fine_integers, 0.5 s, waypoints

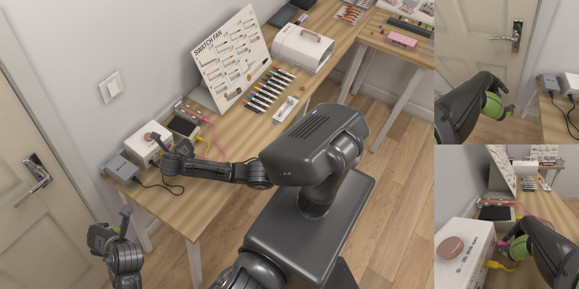R 571 -166 38, 59 -13 -80, -20 -98 1, 2, tips 16 33 124, 16 56 126, 7 45 63, -11 43 56, -22 42 51. L 459 220 185, 28 -53 -80, -88 -48 0, 17, tips 15 -24 124, 15 -70 125, 6 -43 74, -10 -40 66, -22 -39 60. Base. Camera -10 389 1119, 34 -49 -80, -81 -58 1
57092,-16588,3781,28982,-2953,9651,189,1615,3348,12444,1599,5619,12559,654,4454,6323,-1051,4254,5622,-2196,4173,5140,45947,22005,18507,23266,-13824,7737,1720,1486,-2424,12412,1523,-6950,12498,614,-4338,7419,-1007,-4002,6599,-2158,-3917,5977,0,0,0

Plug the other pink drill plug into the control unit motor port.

57323,-16629,3748,28981,-2950,9653,58,1823,4558,12090,1825,4260,12007,651,4460,6322,-1070,4277,5588,-2134,4124,5118,45952,22010,18499,23277,-13832,7725,1693,1468,-2411,12412,1504,-6827,12489,629,-4352,7412,-1016,-4071,6526,-2151,-3932,5949,-4,-1,0
